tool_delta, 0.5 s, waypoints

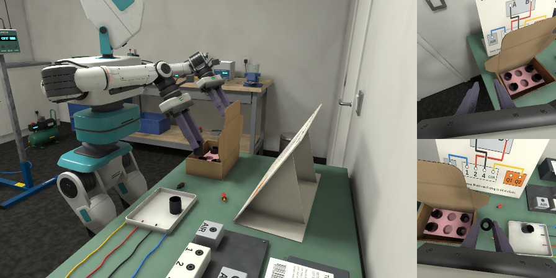R -36 332 896, 46 86 -21, -41 0 -91, 34. L 80 300 1196, 49 79 -36, -59 0 -80, 43. Base. Camera 479, 0 33 94, 100 0 0

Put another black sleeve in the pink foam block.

R499388511500492501490 L499499499500500500500 B500500500
